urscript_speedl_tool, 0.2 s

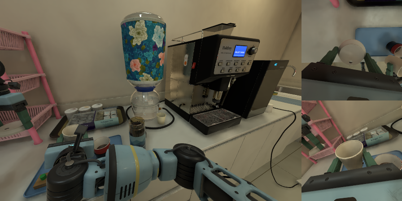R -294 271 306, -56 12 82, 81 25 52, 58. L -499 226 304, 0 100 0, 99 0 13, 81. Base. Head -17 22. Camera 434, 0 38 93, 100 0 0

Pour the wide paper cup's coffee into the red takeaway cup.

speedl(in_tool([0.048, 0.025, -0.016, -0.12, -0.01, -0.83]), a=5) # right
rq_move(123) # right
speedl(in_tool([0.000, 0.000, 0.000, 0.00, 0.00, 0.00]), a=5) # left
rq_move(72) # left
set_base([0.000, 0.000, 0.00])
set_head([0.00, 0.00])
